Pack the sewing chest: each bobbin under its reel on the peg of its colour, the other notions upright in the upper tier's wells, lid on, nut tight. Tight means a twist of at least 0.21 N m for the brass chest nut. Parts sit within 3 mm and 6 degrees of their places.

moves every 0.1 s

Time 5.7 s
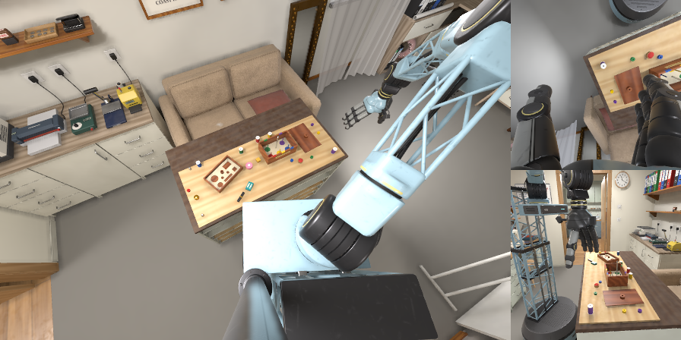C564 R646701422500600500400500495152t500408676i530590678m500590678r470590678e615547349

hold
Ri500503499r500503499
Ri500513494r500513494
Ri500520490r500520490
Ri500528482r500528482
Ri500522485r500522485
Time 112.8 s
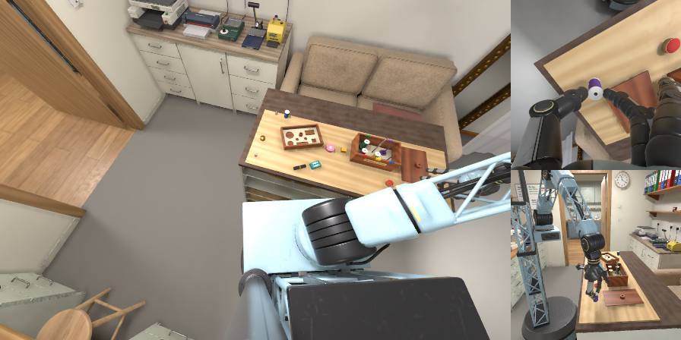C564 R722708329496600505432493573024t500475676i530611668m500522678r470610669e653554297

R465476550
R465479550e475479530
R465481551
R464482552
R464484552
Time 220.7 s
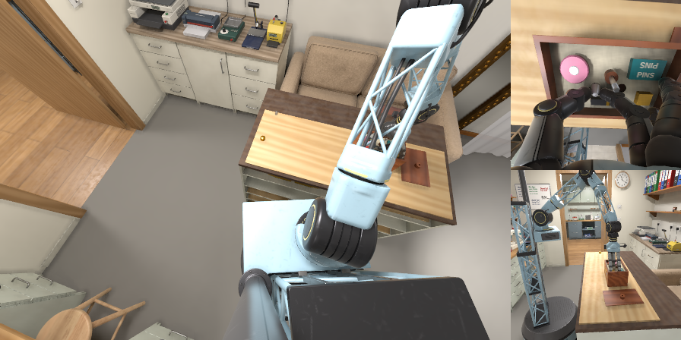C564 R657705386500600500596500471013t500480676i530611667m500516678r470611667e587545363

hold
hold
hold
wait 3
R500498500
R500497500
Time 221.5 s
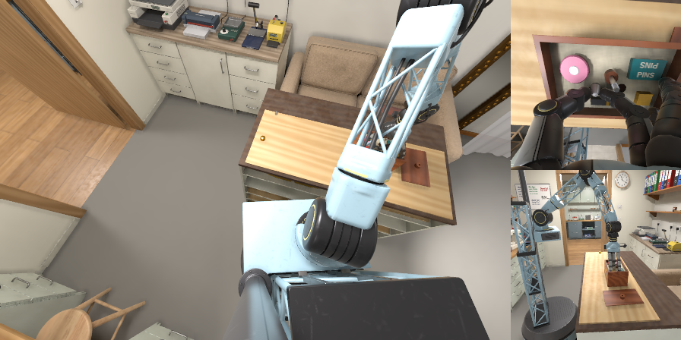C564 R657705386500600500596500471013t500480676i530611667m500516678r470611667e587545363

R500498501
R500500502
R501502501
R500502500
R500501499
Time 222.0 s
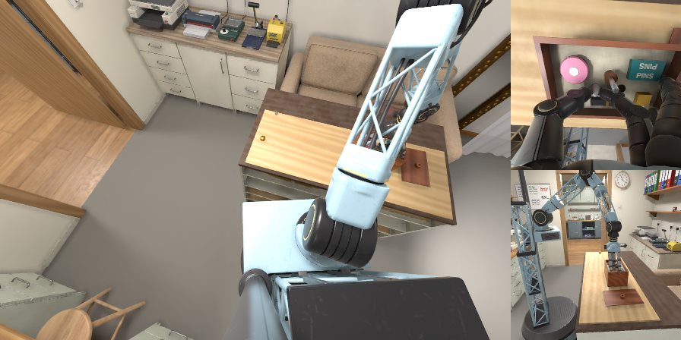C564 R657705386500600500596500471013t500480676i530611667m500516678r470611667e587545364

hold
R500500499
hold
hold
hold
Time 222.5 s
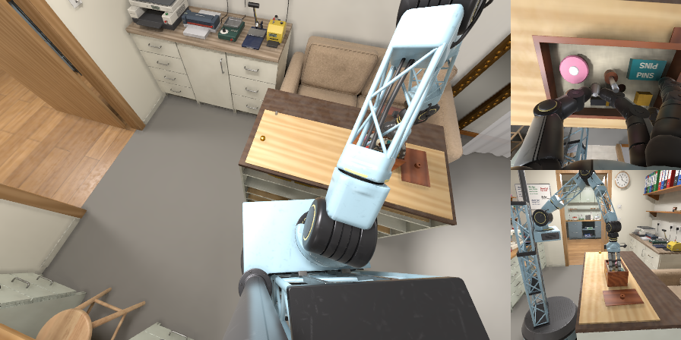C564 R657705386500600500596500471013t500480676i530611667m500516678r470611667e587545364

hold
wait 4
Rt500501499m500498499
Rt500499500m500499500
Rm500501500
Rt500499500m500501500
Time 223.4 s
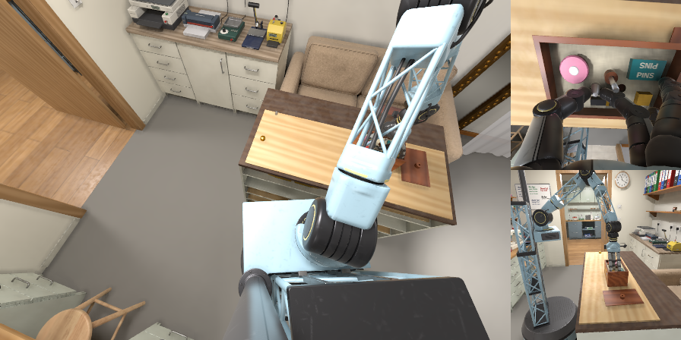C564 R657705386500600500596500471014t500479676i530611667m500517678r470611667e587545364

Rt500499500m500502500
Rt500498500
Ri500501499m500502500r500501499
Rt500499500i500507495m500502500r500507495
Ri500509494r500509494
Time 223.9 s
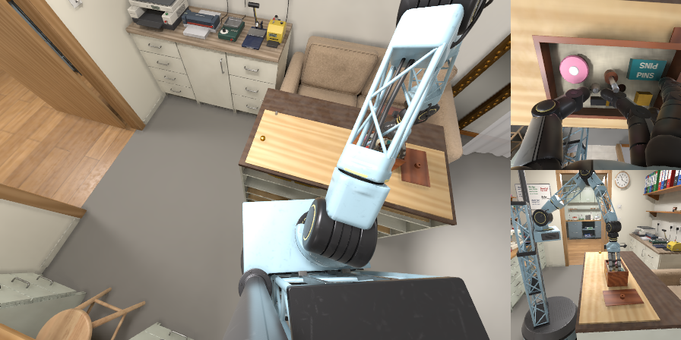C564 R657705386500600500596500471018t500478676i530612666m500519678r470612666e587545364

hold
Ri500507495r500507495
Ri500507494r500507495
hold
Rt500498501i500508494r500508494
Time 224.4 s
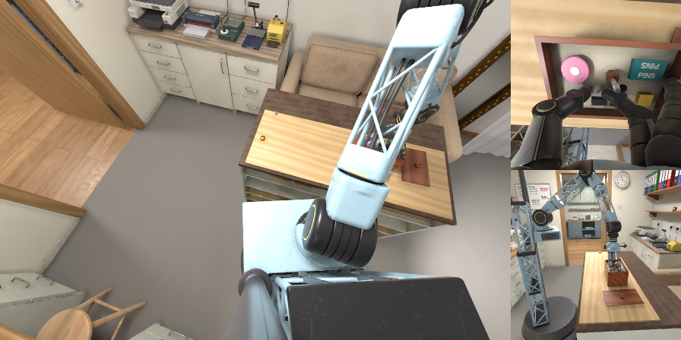C564 R657705386499600500596501470018t500479675i530617663m500520678r470616664e588545363

R501498500i500506495r500506495
R502495499i500508494
R502490499i500509492r500508492
R500487500i500504496r500503497
R499484500i500499500r500503497
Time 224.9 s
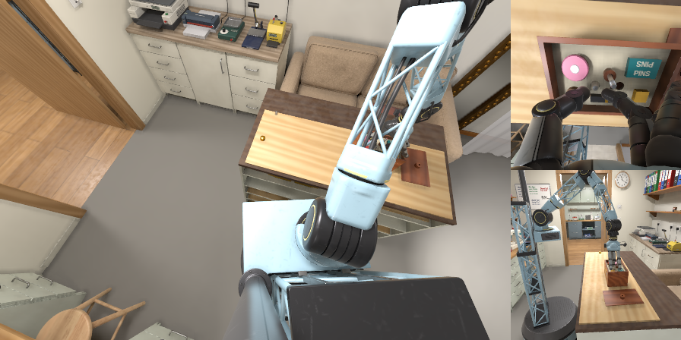C564 R657702386500600500596500470019t500478676i530623658m500520678r470621661e586543362

R499483500
R500487500i500503498r500503497
Ri500503498r500503497
Ri500505496r500503497
Ri500503497r500503497
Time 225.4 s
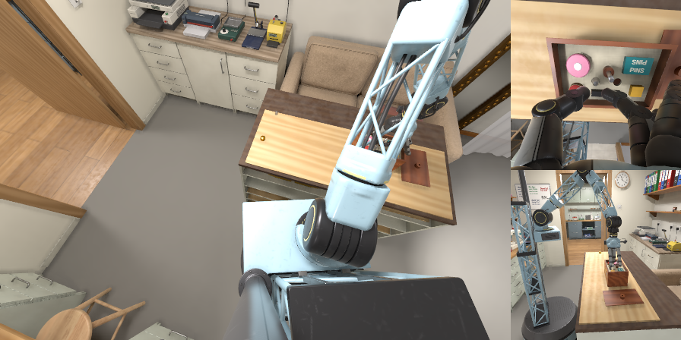C564 R657697386500600500596500471020t500477676i530622659m500520678r470618663e584540361

Rr500503497
hold
Rr500505496
Rr500506495
hold
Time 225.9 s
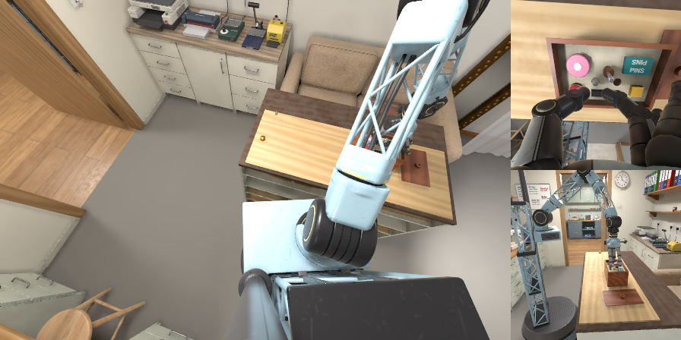C564 R657697386500600500596500471020t500477676i530624657m500520678r470618663e584540361

Rr500505496
Rr500505496
R496496502t500497500m500503500r500505496
R491490505t500495500m500505500r500503497
R478487514499499500500
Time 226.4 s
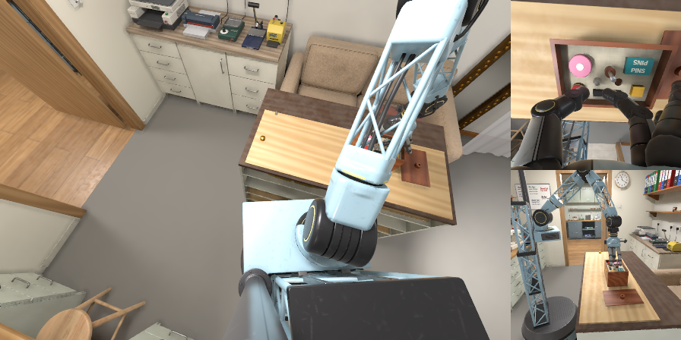C564 R655695387500600500596500471024t500475676i530625657m500522678r470623659e582539360

R463489524498498500500e464497508
R450495533497498501500
R446501535497498500500
R446505535497497500500
R447507534497497501500
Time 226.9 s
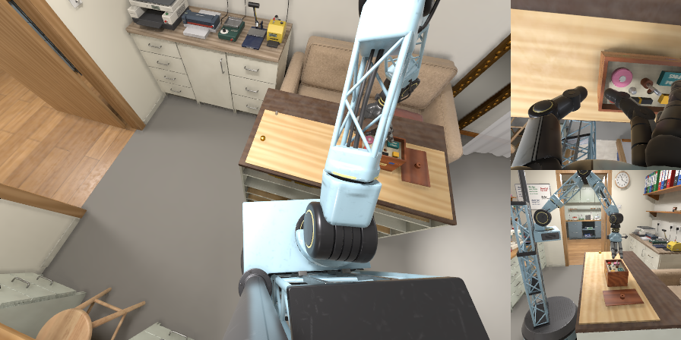C564 R633693402500600496597499474029t500473676i530625657m500525678r470624657e563539365

R447509535497498501500
R448510535497498501500
R447511535497498501500
R447511535498497501500
R447512534498497501500
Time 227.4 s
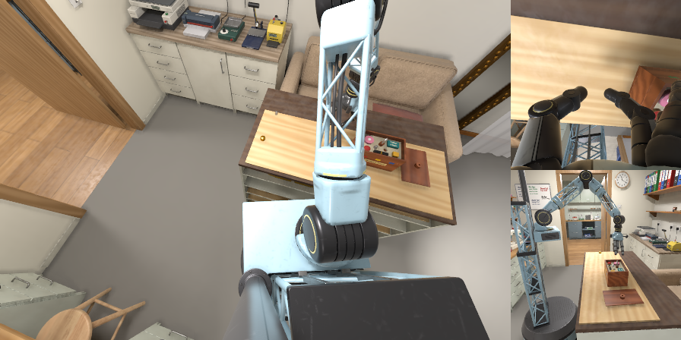C564 R606699419499600491597499478029t500472676i530625657m500525678r470624657e545546371

R448512534498498501500e466519511
R447513534498498501500
R447514534498498500500
R448515534498498501500
R449515534498498501500
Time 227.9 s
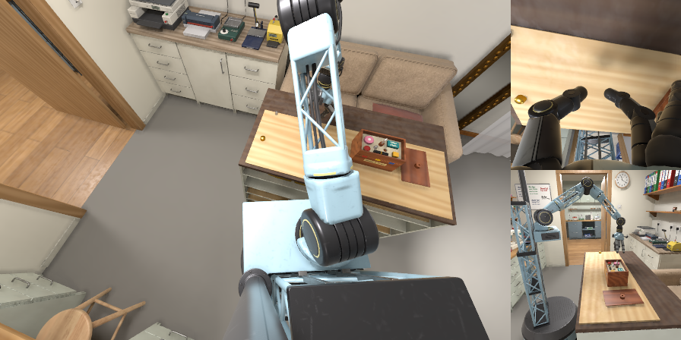C564 R579705436499599486598499481029t500472676i530625657m500525678r470624657e529557377

R449515535498497501500
R448515534498497501500
R448516534498498501500
R448517534498498501500
R449517533498498501500
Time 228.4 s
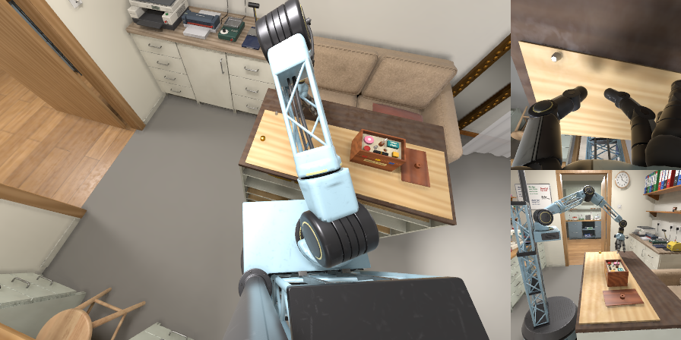C564 R553713454498598482599499485029t500472676i530625657m500525678r470624657e518573382

R451518532498498501500
R460516527499498501500e488534508
R472513519
R485508510
R495503503
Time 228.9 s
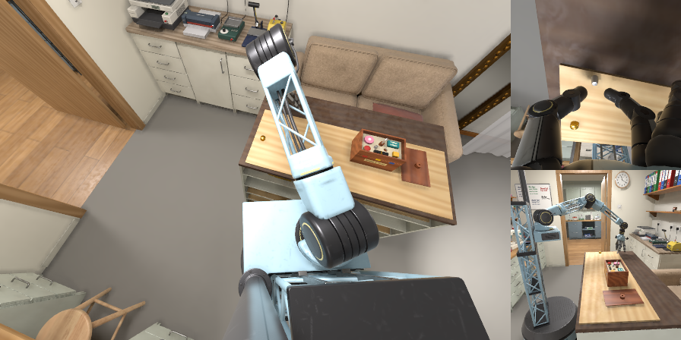C564 R536720465499598479599499488029t500472676i530625657m500525678r470624657e513587386

R500501500500500501500
hold
hold
hold
hold
hold
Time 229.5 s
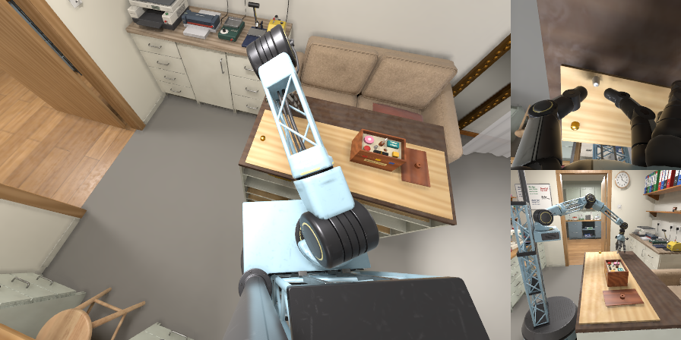C564 R535720465498598479599500488029t500472676i530625657m500525678r470624657e513587386

R499506499t500504500m500496500
R499513498t500506500m500495500
R499517498m500495500
R500516499t500506500m500495500
R500512500t500506500m500495500
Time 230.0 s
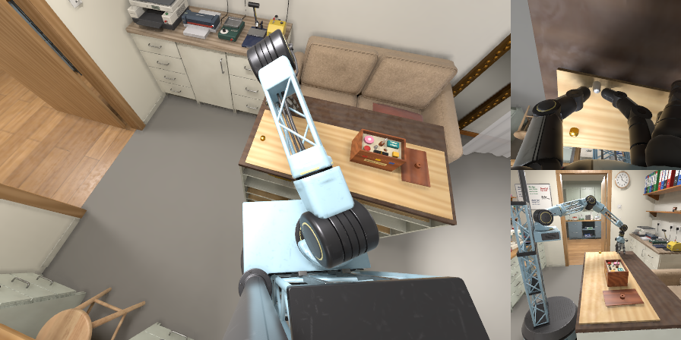C564 R535727464498598479599500488017t500479676i530625657m500519678r470624657e513591387

R500507500t500506500m500495500
Rt500506500m500494500
Rt500502499m500497499
Rt500502498i500495504m500495497r500495504
R501501500i500493506r500493506
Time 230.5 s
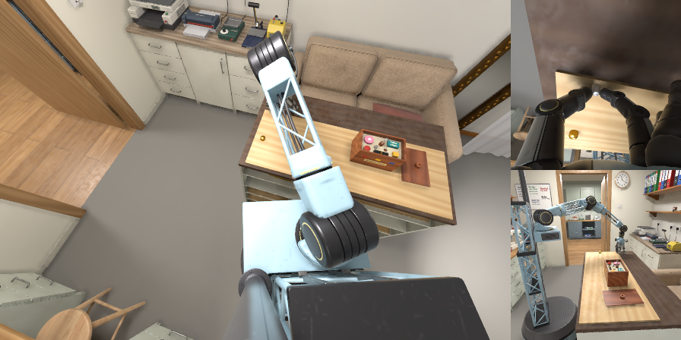C564 R535728464498598479599500488012t500482676i530622659m500517678r470622659e513592387

Ri500493506m500495498r500493506
Rt500503499i500493506r500493506
Ri500493505m500496499r500493505
hold
hold
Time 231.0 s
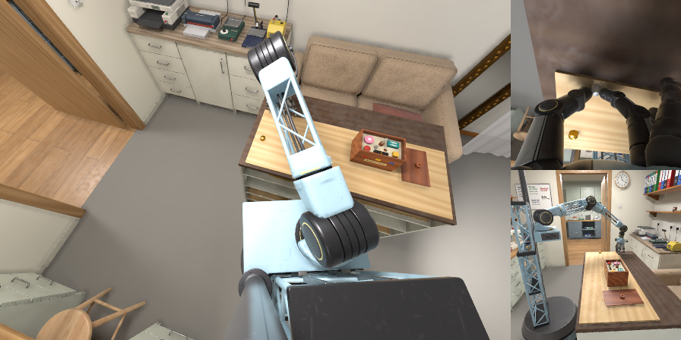C564 R535728465498598479599500488012t500482676i530612667m500517678r470612667e514592387

R502492499i500498501r500498501
R506484496501500500500
R520476488
R535475478502499500500
R546473472
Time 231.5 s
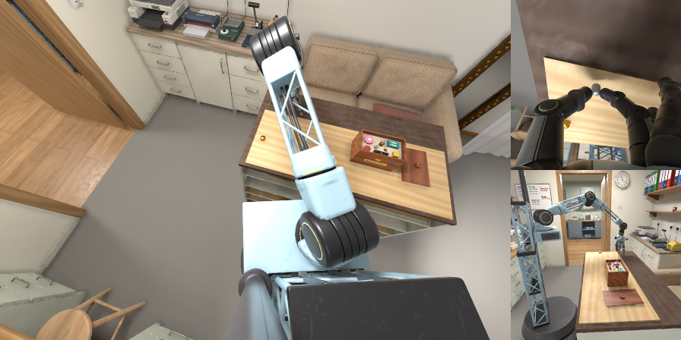C564 R545719459498598482599500489012t500482676i530610668m500517678r470610668e515582385

R550473468502499500500e515459489
R552473468e517461488
R552475467502499500500e520464488
R553475468
R554476467502499499500
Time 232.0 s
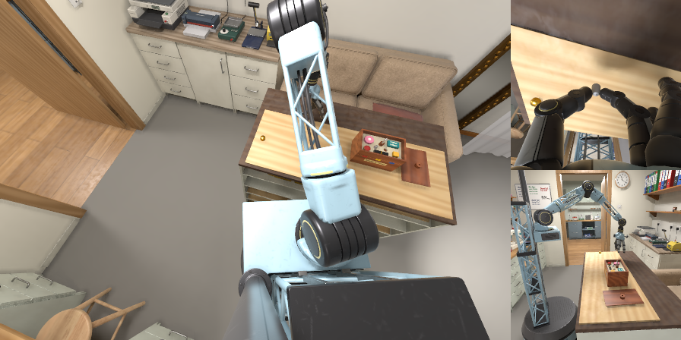C564 R571706443498599485600501490012t500482676i530610668m500517678r470610668e525562379

R553476468502499499500
R553478466
R554479467501499500500
R554480467502499499500
R554480467502499499500
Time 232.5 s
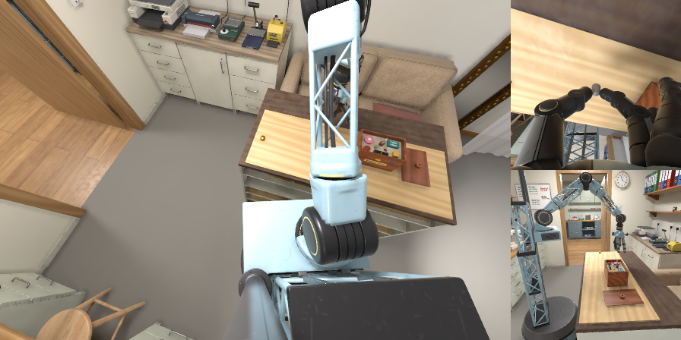C564 R598695426499599490600501492012t500482676i530610668m500517678r470610668e540547372

R554480467502499499500
R555482467502499500500
R555484466502500500500e531484487
R555485466502500500500e530486488
R554486467502499499500
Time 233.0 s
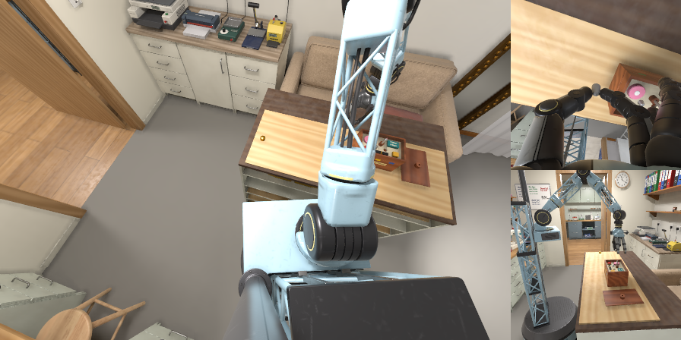C564 R622688411499600493600501493012t500482676i530610668m500517678r470610668e556538365

R556489466502499499500
R557492465502499499500
R557496465502499499500
R555501465502499499500
R554509466502499500500
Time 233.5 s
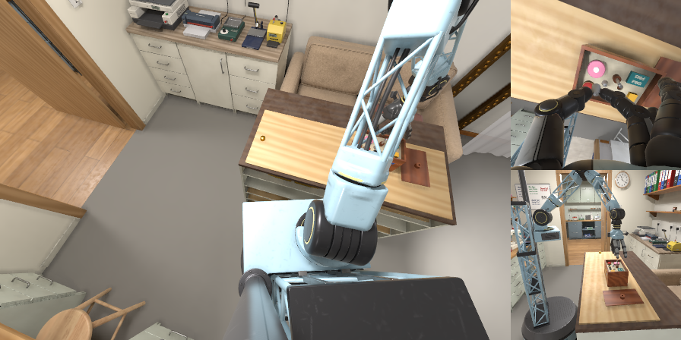C564 R653685392500600497600500495012t500482676i530610668m500517678r470610668e575534358

R551518469502499500500
R541529476
R528535484501500499500
R513531491
R505521497
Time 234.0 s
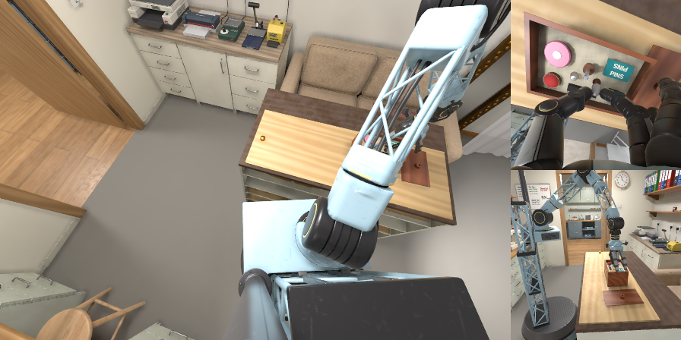C564 R669699382499600499600500496012t500482676i530611668m500517678r470610668e594543359

R501510499501500499500
hold
hold
hold
hold
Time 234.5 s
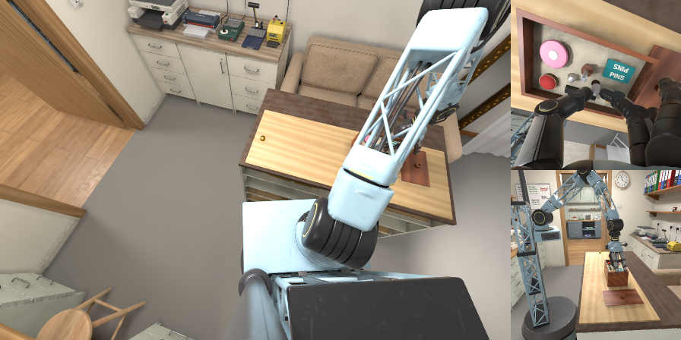C564 R669701382500600500600500496012t500482676i530611668m500517678r470610668e596544359

hold
hold
R499503501
R499506501
R500508501
R501506500
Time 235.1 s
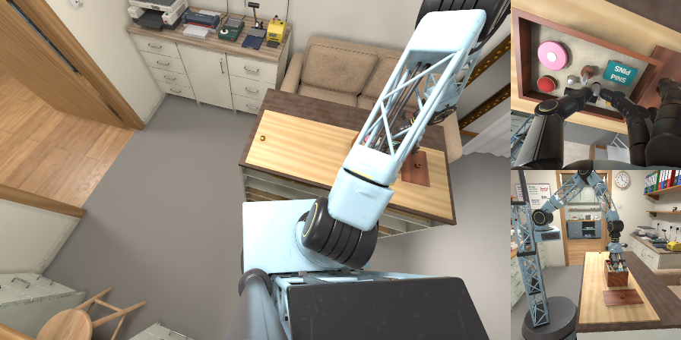C564 R669703382500600500600500496012t500482676i530611668m500517678r470610668e596545360

R500504500
R500503500
R499502499
R500502498
hold
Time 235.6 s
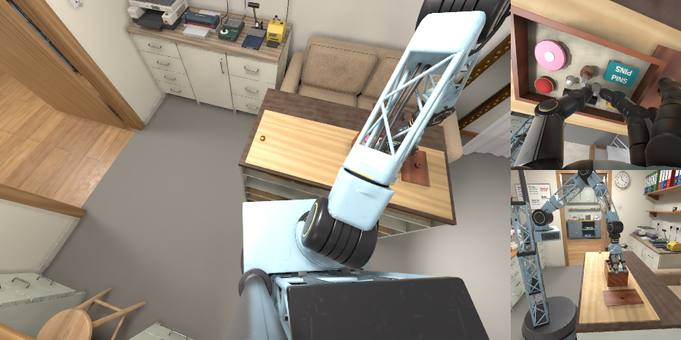C564 R669705382500600500600500496012t500482676i530611668m500517678r470610668e597546360

R500501499
R500501500
hold
R500501500
hold
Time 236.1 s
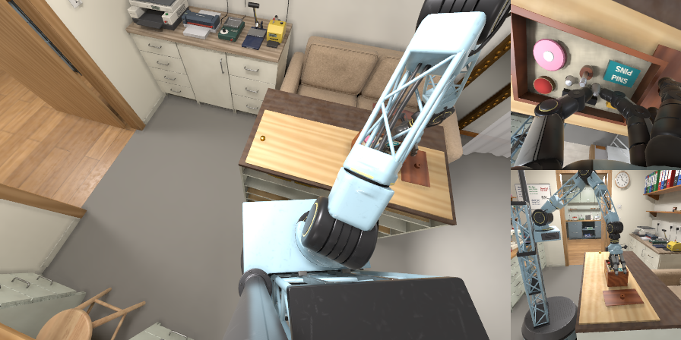C564 R669705382500600500600500496012t500482676i530611668m500517678r470610668e597546360

hold
hold
hold
hold
hold
Rt500501500m500498499
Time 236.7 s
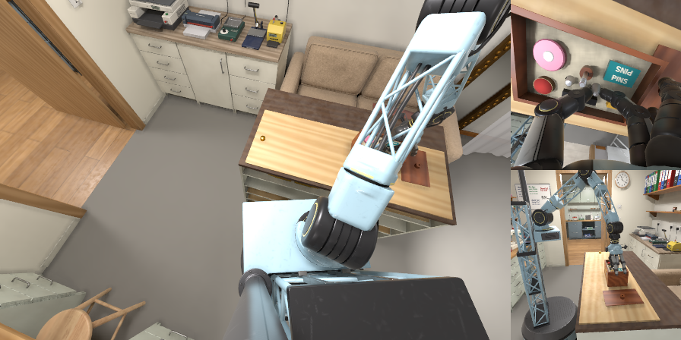C564 R669705382500600500600500496012t500482676i530611668m500517678r470610668e597546360

Rt500499500m500499500
Rm500501500
Rt500499500m500501500
Rt500499500m500502500
Rt500498500
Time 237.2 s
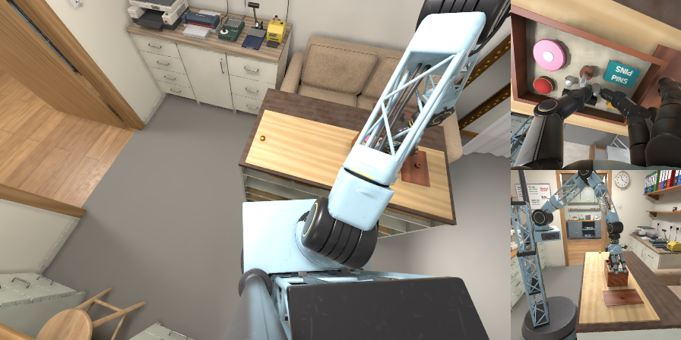C564 R669705382500600500600500496015t500480676i530611668m500518678r470610668e597546360

Rm500502500
Rt500498500m500501500
hold
Rt500498500
hold
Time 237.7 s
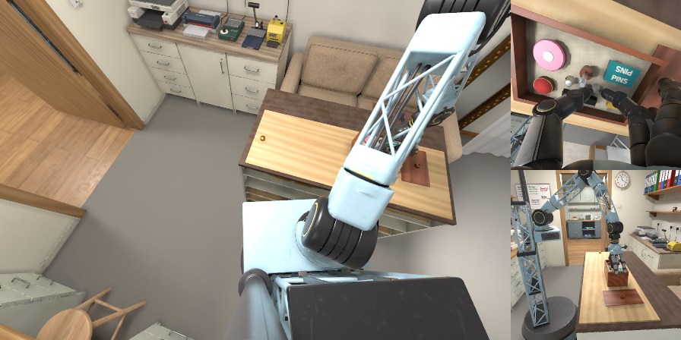C564 R669705382500600500600500496018t500479676i530611668m500520678r470610668e597546360

hold
hold
R500498500
R500495500
R499491500t500501500i500502499r500502499
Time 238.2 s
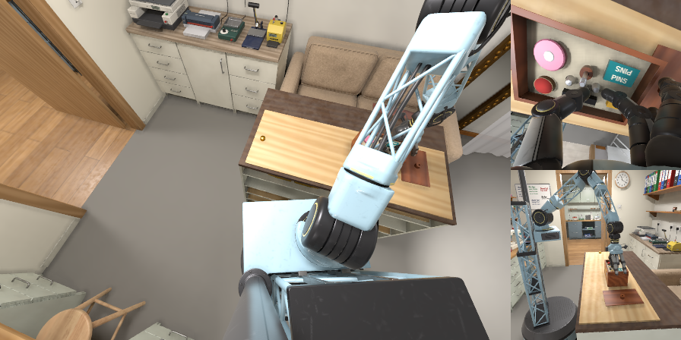C564 R669704382500600500600500496019t500477676i530611668m500520678r470610668e597546360

R499487500i500508495r500508495
R500483500i500510492r500510492e491492497
R500480500i500509493r500509492e490491496
R500475500i500505495r500505495e489487493
R500469499t500499500i500503497r500503498e488483491
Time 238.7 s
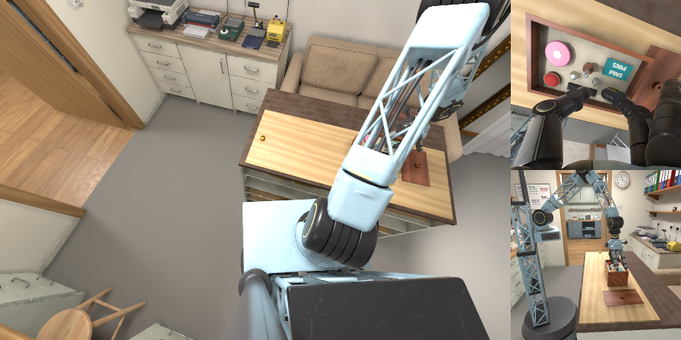C564 R669695382500600500600500496018t500478676i530619662m500520678r470617663e593541357

R500465499i500505496e487482490
R499465500i500503497r500504497e486483489
R500470500i500503497r500505495e489487490
R500478500500500501500i500505496e492490493
R500488500i500509492r500504496
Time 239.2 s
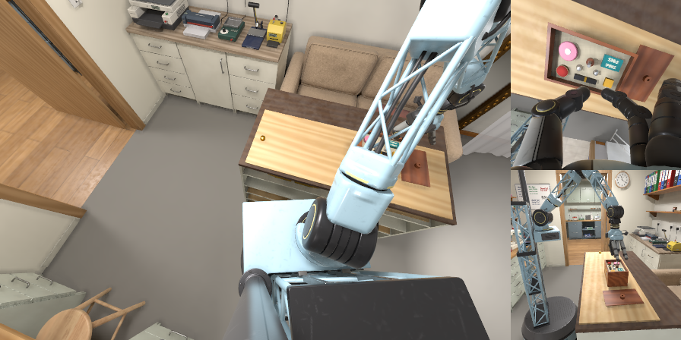C564 R669680382500600500600500496019t500477676i530617663m500520678r470620661e587533352

Ri500509492r500503497
Ri500505496r500503497
Ri500502498
Ri500501499r500503497
Rr500506495
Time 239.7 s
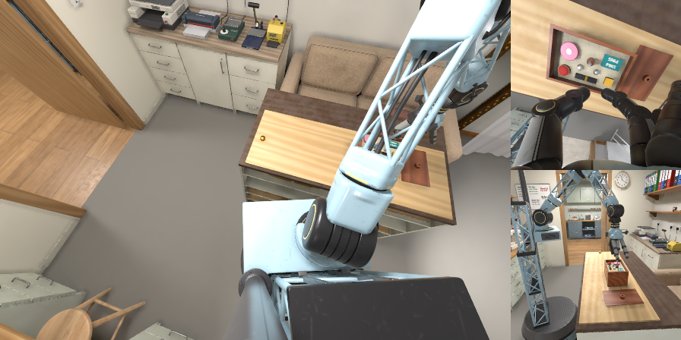C564 R669679382500600500600500496019t500477676i530625657m500520678r470618663e587532352

hold
hold
R509501498500501500500t500497500m500504500
R520504496500503500500t500493500m500507500
R537513493500505500500t500490500m500510500
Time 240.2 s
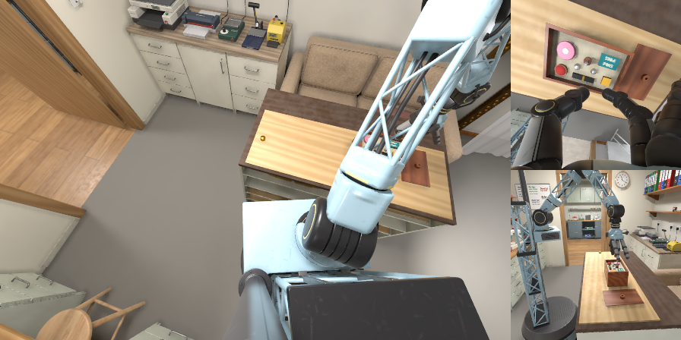C564 R673679381500600500600500494024t500475676i530625657m500523678r470624657e589534353

R547521491500506500500t500491500m500509500
R553528489500506500500
R553530489500506499500
R551532489501506499500
R550533490501506499500
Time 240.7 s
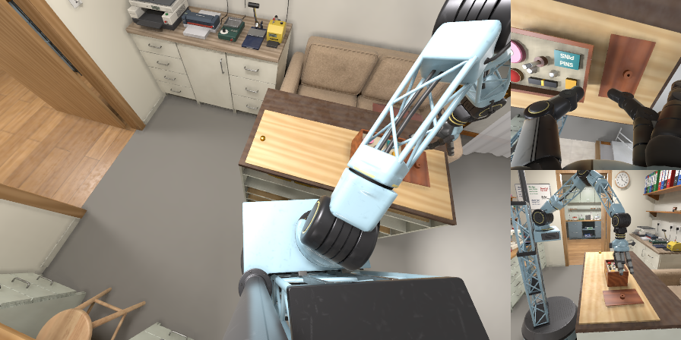C564 R697693376499600499599501484042t500467676i530625657m500531678r470624657e609550357

R549536490501506499500
R546539490500506499500
R540543492501505499500
R533543493501504499500e530544501
R521535495501503499500e520533501
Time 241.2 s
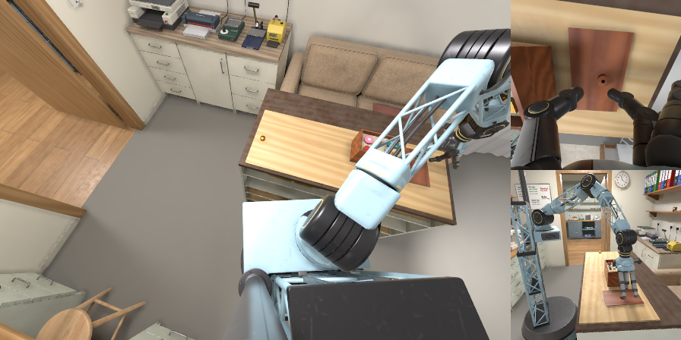C564 R718713371499600500597501475042t500466676i530625657m500531678r470624657e628572357

R510524499
R503511500
hold
hold
hold
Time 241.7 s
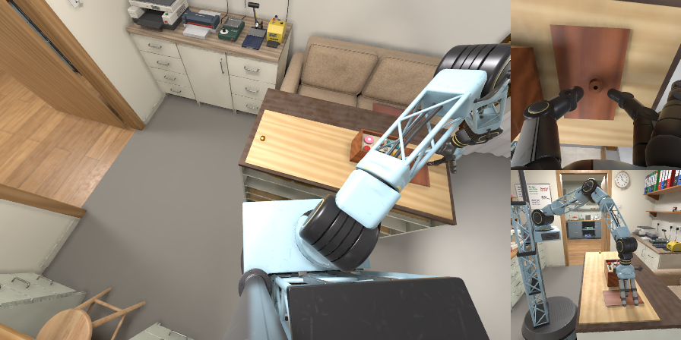C564 R721720371499600500597501474042t500466676i530625657m500531678r470624657e631578357

hold
hold
hold
R499507499t500503500m500496500
R498514498t500505500m500495500
R498517498m500495500
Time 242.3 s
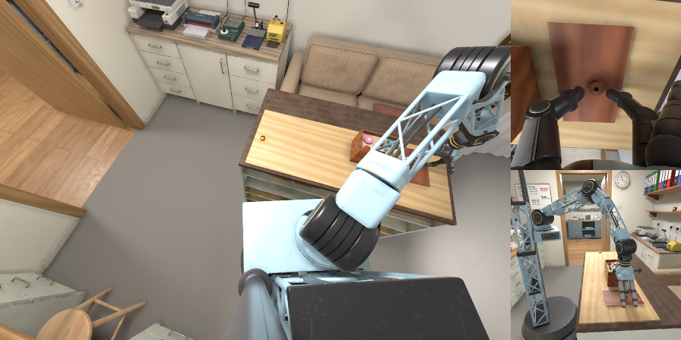C564 R721723370500600500597500474036t500469676i530625657m500528678r470624657e632579357

R499515499t500505500m500495500
R500510500t500505500m500495500
R500507500t500505500m500495500
Rt500505500m500500499
Rt500502499m500496499
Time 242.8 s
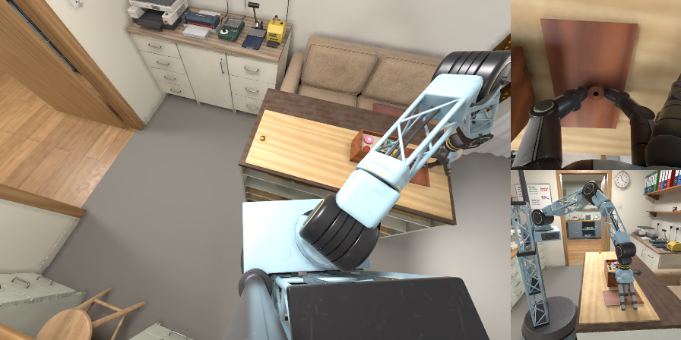C564 R721727370500600500597500474028t500474676i530625657m500525678r470624657e633582357

Rt500505498i500496503m500489497r500498502
Rt500509497i500493506m500482494r500494505
Rt500510496i500493506m500481493r500490508
Rt500511497i500492506m500482494
Ri500492506r500492506
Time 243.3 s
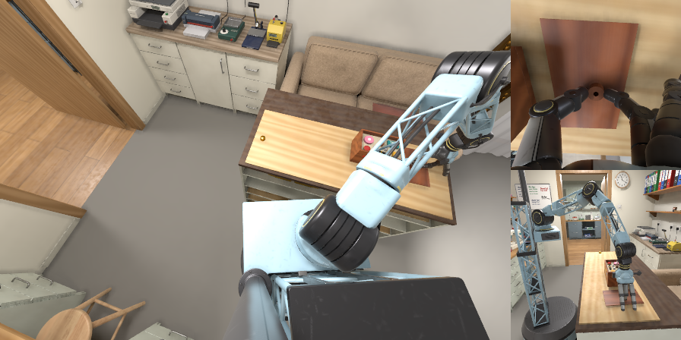C564 R721727370500600500597500474025t500475675i530616664m500523678r470615665e633582357

Ri500492506r500492505
Ri500492505r500492505
Ri500492505r500492505
Ri500492505r500492505
R500497500i500492505r500492505
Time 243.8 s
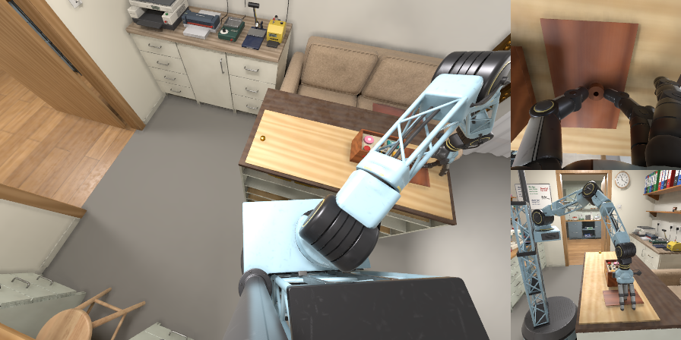C564 R721727370500600500597501474025t500475675i530604672m500523678r470603672e633582357

R500490500
R499478500
R498464500500499499500
R497453501500497500500t500510497i500499500m500484495r500499500
R494447502500495500500t500511496m500483494
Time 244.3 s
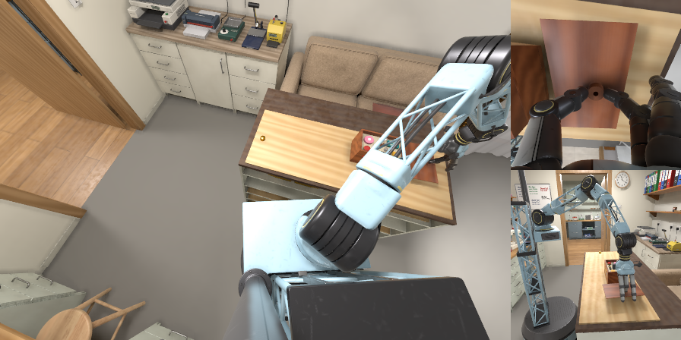C564 R720712370500600500597500476025t500475676i530599675m500523678r470599675e629573356

R491444503500493500500i500499500r500499500
R486444504499490501500i500497501r500497501e477462495
R481445506499486501500e475463495
R477448509499482501500
R471451511500478501500
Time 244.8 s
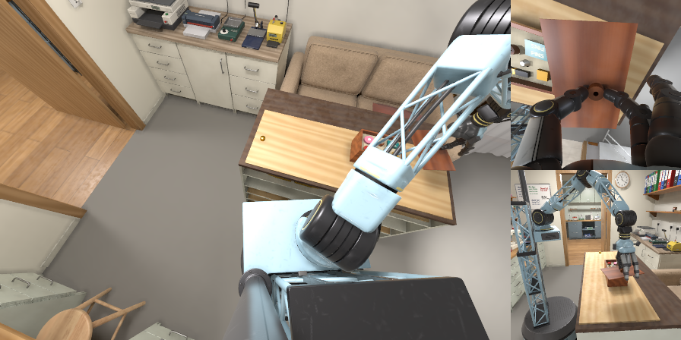C564 R711685374501600500600499499025t500475676i530596676m500523678r470596676e617553352

R466454512499474501500
R461460514499470501500
R458466516499467501500
R455473517499464501500
R453481517499463501500
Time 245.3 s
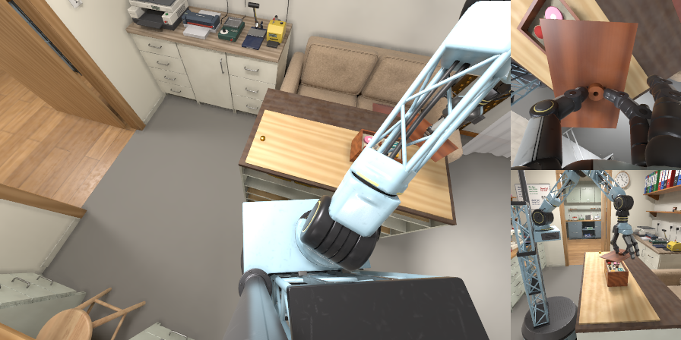C564 R691667381500600500585500552024t500475676i530596676m500523678r470596676e603534345

R452492518500463501500
R453502518500464501500
R455514516500465501500
R459527515499468501500
R467537512499475500500
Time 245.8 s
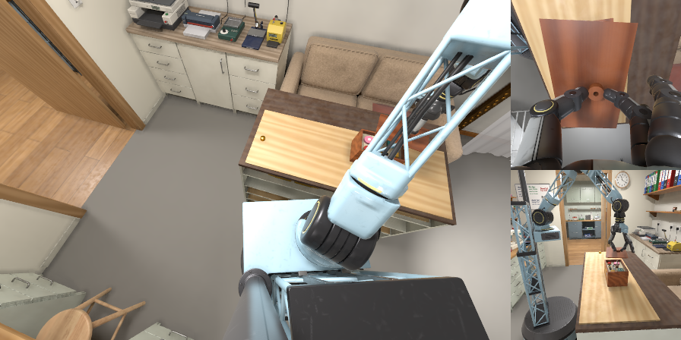C564 R669673390500600499541501591024t500475676i530596676m500523678r470596676e596527341

R479539509500484500500
R490532504500492500500e506513512
R496522500e505511509
R498512500e503506505
R500504500501500500500e502502501
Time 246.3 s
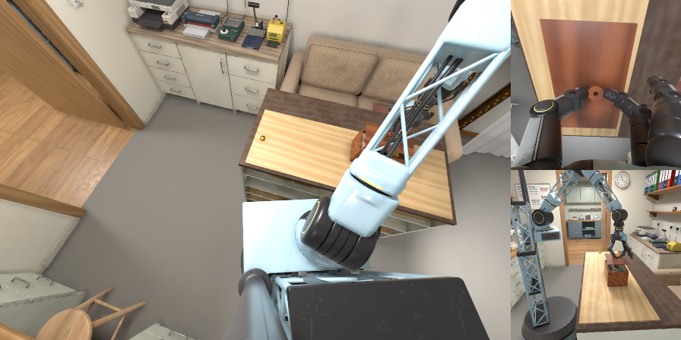C564 R665686391500600499530501595024t500475676i530596676m500523678r470596676e598533346

hold
hold
hold
hold
hold
